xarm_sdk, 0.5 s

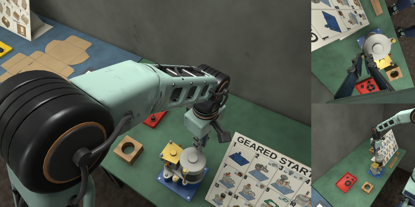R 476 -30 1071, -1 0 -100, -98 21 1, 9. Base. Camera 163 -159 1719, 45 42 -79, 58 -81 -10
arm.set_servo_cartesian([475.8, -29.6, 1070.6, 179.5, 0.0, -102.2])
arm.set_gripper_position(57)
base.move(0.0, 0.0, 0.0)

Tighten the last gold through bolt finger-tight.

arm.set_servo_cartesian([475.9, -29.7, 1069.5, 179.6, -0.5, -153.7])
arm.set_gripper_position(39)
base.move(-0.1, 0.1, 0.0)
